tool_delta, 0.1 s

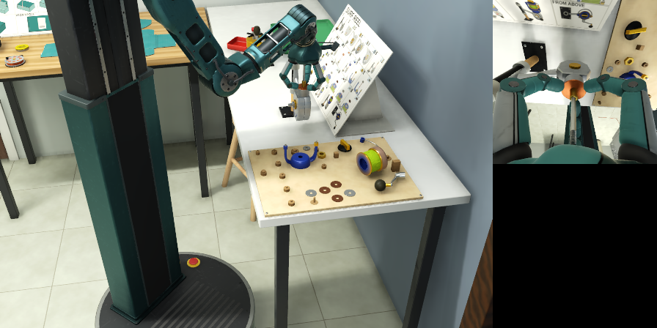R 148 733 1431, 0 100 0, -29 0 -96, 34, tips 0 -27 136, 21 12 136, -21 12 136. Base. Camera 883, -2 57 82, 100 3 0

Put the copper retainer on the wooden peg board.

R500500484500500500485t500502499i495496497m506497497 B500500500
